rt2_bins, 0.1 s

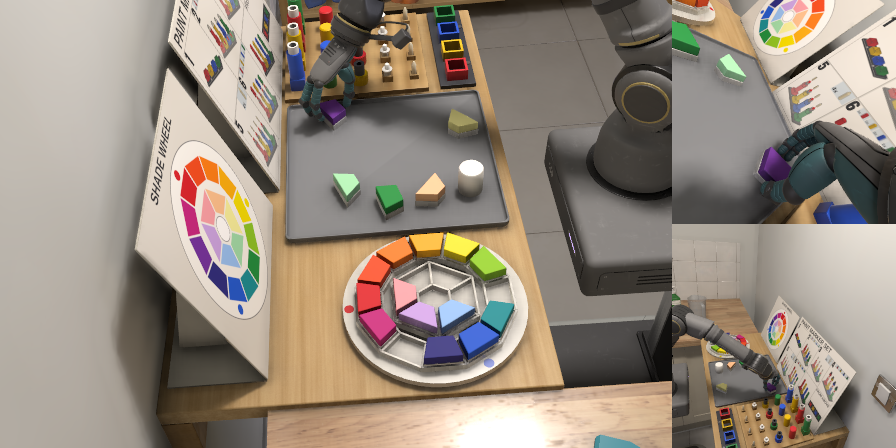R 520 -134 31, 0 0 -100, 86 51 0, 39, tips 13 13 104, 18 65 105, 3 65 105. Base. Camera 468 880 865, 5 -67 -74, -100 2 -8

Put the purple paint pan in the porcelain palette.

0 128 128 128 128 128 128 131 128 128 128 128 128 128 128 128 128 128 128 128
